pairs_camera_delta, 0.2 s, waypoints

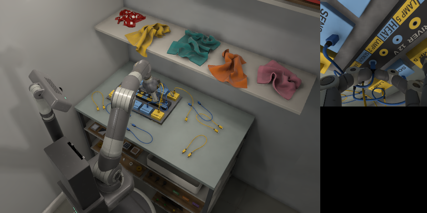R -22 -67 1833, 30 57 77, -9 -79 61, 4, tips 0 -16 158, 30 107 170, 0 11 160, -30 107 170. Base. Camera 1381, 0 -67 -74

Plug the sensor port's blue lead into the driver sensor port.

position x=-18 y=-2 z=-11 rotation rx=+0.5 ry=+3.0 rz=-3.4 grip=+18 thumb thumb_x=+0 thumb_y=-8 thumb_z=+1 index index_x=+0 index_y=+16 index_z=-11 middle middle_x=+0 middle_y=+11 middle_z=+0 ring ring_x=+0 ring_y=+17 ring_z=-13 | base forward=+0 left=+0 turn_left=+0.0
